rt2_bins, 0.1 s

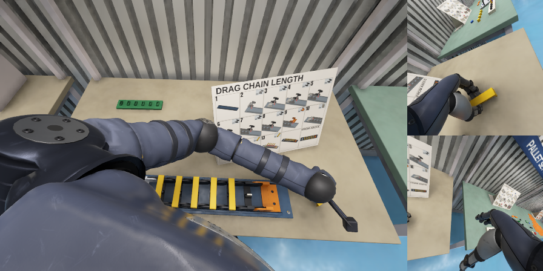R 441 -440 310, 0 0 -100, 100 0 0, 96, tips 15 -12 123, 21 106 124, 4 106 125, -13 107 122, -28 104 102. L 432 -195 18, 0 0 -100, -88 47 0, 16, tips 15 -30 125, 24 -61 125, 6 -62 125, -10 -40 66, -21 -39 59. Base. Camera 107 36 640, 43 28 -86, 55 -84 0

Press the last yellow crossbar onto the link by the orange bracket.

0 128 128 128 128 128 128 0 128 128 128 128 128 128 128 128 128 128 128 128 128 128 128 128 128 129 128 128 128 254 128 126 128 128 129 128 128 129 128 128 128 128 129 128 128 128 128 128
